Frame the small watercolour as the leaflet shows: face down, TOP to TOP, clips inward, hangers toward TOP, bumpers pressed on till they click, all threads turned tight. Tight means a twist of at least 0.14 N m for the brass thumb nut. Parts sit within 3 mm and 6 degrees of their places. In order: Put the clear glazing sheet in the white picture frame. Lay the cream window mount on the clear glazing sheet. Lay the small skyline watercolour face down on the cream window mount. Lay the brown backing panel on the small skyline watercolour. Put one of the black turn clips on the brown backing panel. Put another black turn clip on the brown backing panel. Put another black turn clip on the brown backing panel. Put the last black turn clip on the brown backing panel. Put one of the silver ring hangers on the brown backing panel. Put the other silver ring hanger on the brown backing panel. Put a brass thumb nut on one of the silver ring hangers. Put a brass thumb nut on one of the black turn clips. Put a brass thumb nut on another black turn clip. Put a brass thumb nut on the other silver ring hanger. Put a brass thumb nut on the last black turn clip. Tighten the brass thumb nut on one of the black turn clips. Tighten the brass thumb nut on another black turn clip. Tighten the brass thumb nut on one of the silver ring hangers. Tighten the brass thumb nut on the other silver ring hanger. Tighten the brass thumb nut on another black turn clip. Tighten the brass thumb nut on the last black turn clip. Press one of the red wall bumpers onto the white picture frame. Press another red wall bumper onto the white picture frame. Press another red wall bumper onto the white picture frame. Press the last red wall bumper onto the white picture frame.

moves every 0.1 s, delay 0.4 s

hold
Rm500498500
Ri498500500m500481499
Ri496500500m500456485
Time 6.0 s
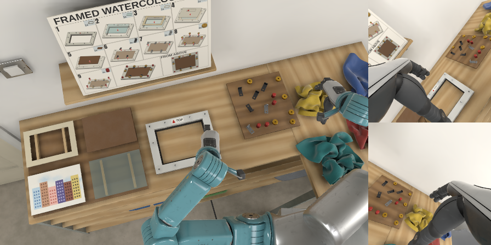C569 R607750363500600500502500600096t515488623i521606624m504606625e671731319 L518756326500600500498500400096t515512623i521394624m504394625e480757263

Ri495500500m501445462
Rm502459456
Ri498500500m502483469
hold
Rm500499494
Rm500500496
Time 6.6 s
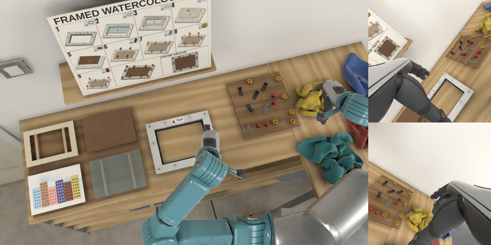C569 R607750363500600500502500600076t515488623i517605624m505552599e671731319 L518756326500600500498500400096t515512623i521394624m504394625e480757263

Rm500500497 B499503502
B498512507
B496525514
B493537521
B491547527
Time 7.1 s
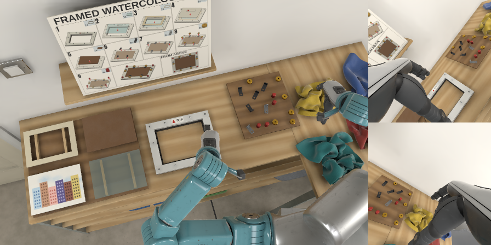C569 R607750363500600500502500600072t515488623i516605624m506544575e671731319 L518756326500600500498500400096t515512623i521394624m504394625e480757263

B490554531
B489559534
B488562536
B487563536
B488561535
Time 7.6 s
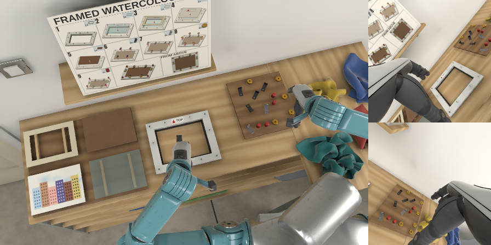C569 R579750360500600500495500600072t515488623i516605624m506544575e651731320 L493756316500600500505500400096t515512623i521394624m504394625e464757252

B489556532
B490549528
B492539523
B495529517
B497517510
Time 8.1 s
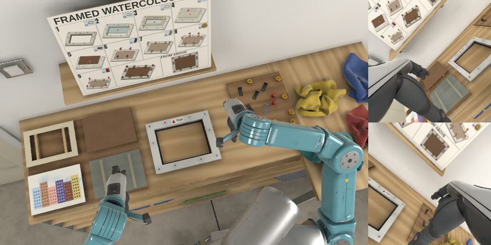C569 R529750347500600500482500598072t515488623i516605624m506544575e605731317 L449756293500600500519500402096t515512623i521394624m504394625e429757226

hold
hold
hold
hold
hold
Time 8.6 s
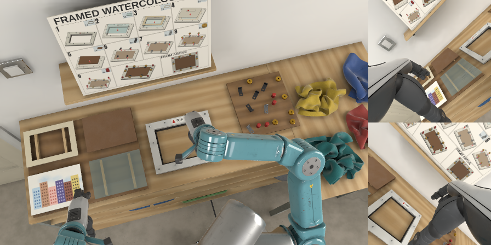C569 R504750339500600500475500597072t515488623i516605624m506544575e579731313 L429757279500600500525500403096t515512623i521394624m504394625e410757208

hold
hold
hold
R500499499 L500499500
R501493498e496503505 L501493498e503492495
R501484497501500500500e492502508 L501485497501500500500e505481490
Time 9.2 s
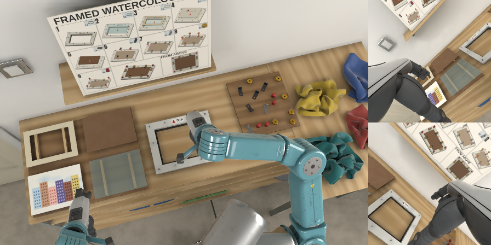C569 R506750339500600500475500597072t515488623i516605624m506544575e579731313 L430756279500600500525500403096t515512623i521394624m504394625e411757208

R500476498e490497506 L501477497e507472487
R500472498e488493501 L500473498e509466487
R500474500e489492499 L500474500e509466490
R500477501e491490498 L500477501e507470491
R499479501e492489497 L500478501e505471492
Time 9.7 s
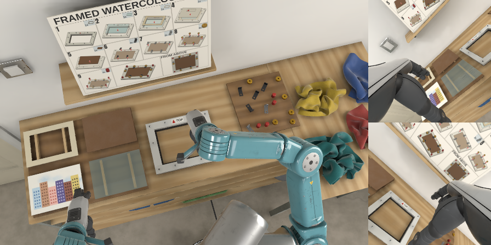C569 R506745338500600501475499597072t515488623i516605624m506544575e578731315 L430752279500600501525501403096t515512623i521394624m504394625e412753206

R499479501e492490497 L499478501e505471493
R499483502e492493499 L499482502500500500500e504473494
R500490503499500500500e494497501 L499490503e502480495
R499498503
L500500501500500500500
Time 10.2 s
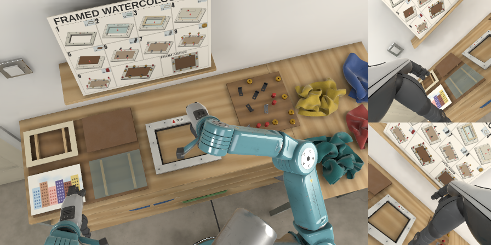C569 R506732338500600501475499597072t515488623i516605624m506544575e572726314 L430738278500600501525501403096t515512623i521394624m504394625e416736200

hold
hold
L500499499
hold
R500500500 L498502500499501500500
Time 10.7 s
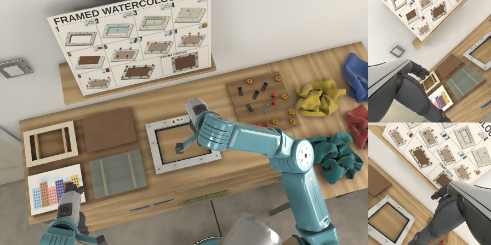C569 R505729339500600500475500597072t515488623i516605624m506544575e570725314 L430735279500600500525500403096t515512623i521394624m504394625e417727198

L495505498499503501500
L491508496498505502500e497507497
L487513494497508503500e496510496
L485517494496511504500e494514496
L483522494495514505500e492518498
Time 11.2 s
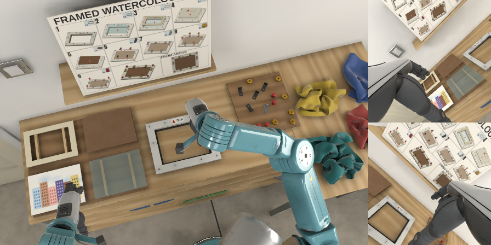C569 R505729339500600500475500597072t515488623i516605624m506544575e570724314 L429735279500600499524499403096t515512623i521394624m504394625e417727198

L483527494494517506500e492520498
L483531495494521506500e491523500
L485534497494524507500e490526503
L488537500494528508500e489528507
L491539504494532508500
